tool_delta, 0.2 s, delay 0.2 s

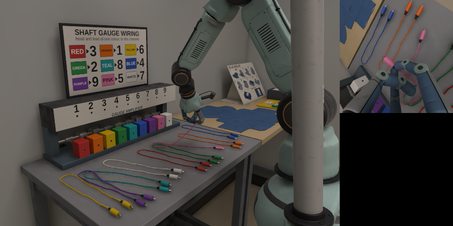R 118 336 1055, 30 86 41, -44 50 -75, 13, tips 0 27 100, 8 -1 141, -9 -1 142. Base. Camera 1295, 0 27 96, 100 -1 0

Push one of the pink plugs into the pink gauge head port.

R465493513509489437498t500500500i486498492m515498492
